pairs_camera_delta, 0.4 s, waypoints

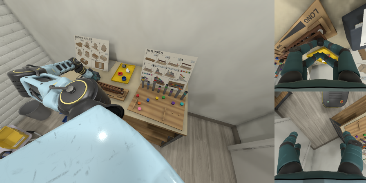R 409 230 153, 0 61 80, -61 -63 48, 112, tips 19 -66 131, 19 66 131, -19 66 131, -19 -66 131. L -348 -98 790, 35 37 86, -56 -66 51, 10, tips 19 13 130, 19 -13 130, -19 -5 128, -19 5 127. Base. Head 52 53. Camera 667, 0 -61 -79

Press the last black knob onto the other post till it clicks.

R: position x=-1 y=-3 z=+2 rotation rx=-0.1 ry=+0.1 rz=+0.0 | L: position x=-1 y=-1 z=-1 rotation rx=+0.0 ry=+0.3 rz=-0.2 grip=+14 thumb thumb_x=+0 thumb_y=+9 thumb_z=+1 index index_x=+0 index_y=-10 index_z=+1 middle middle_x=+0 middle_y=-11 middle_z=+2 ring ring_x=+0 ring_y=+11 ring_z=+2 | base forward=+0 left=+0 turn_left=-0.1 | head pan=-0.1 tilt=+0.0
